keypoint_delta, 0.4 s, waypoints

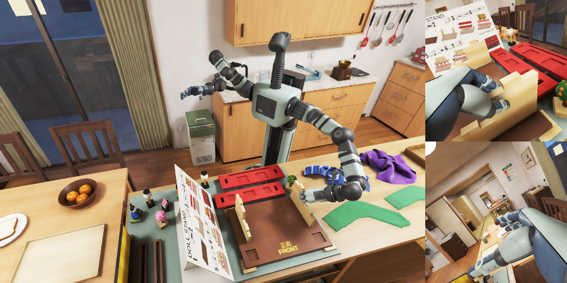R -122 483 981, -31 8 -95, -95 -8 31, 81, tips 13 -10 103, 18 89 104, 3 90 105, -11 90 102. L 382 805 618, -14 82 55, 98 5 17, 7, tips 13 -29 104, 17 -49 105, 4 -48 105, -10 -47 102. Base. Camera 942, -2 62 79, 100 3 0

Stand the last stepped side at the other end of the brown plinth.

R500500500499501500499501500 L499508501495501497509502499t500488496i500507497m500503499r500502499 B500500500
